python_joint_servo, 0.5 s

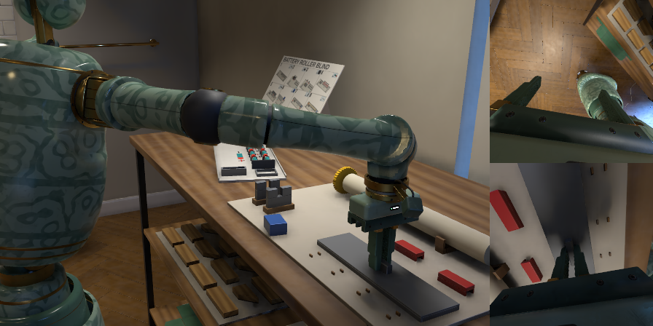R joints 90 106 -90 52 -108 97 35, 196 -800 32, 0 0 -100, -87 49 0, 11. L joints 112 90 -81 132 147 -128 89, 361 381 128, 0 0 -100, 0 -100 0, 110. Torso joints 206. Base. Camera -546 -1059 442, 77 56 -30, 59 -81 -1
right.servo_j([1.570, 1.851, -1.575, 0.911, -1.877, 1.698, 0.609])
right.gripper.move(0.011)
left.servo_j([1.947, 1.571, -1.411, 2.310, 2.558, -2.227, 1.553])
left.gripper.move(0.110)
torso.move(0.206)
base.move(0.000, 0.000, 0.000)

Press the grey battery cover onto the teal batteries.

right.servo_j([1.509, 1.941, -1.330, 1.254, -2.053, 1.877, 0.556])
right.gripper.move(0.000)
left.servo_j([1.950, 1.571, -1.409, 2.310, 2.563, -2.231, 1.556])
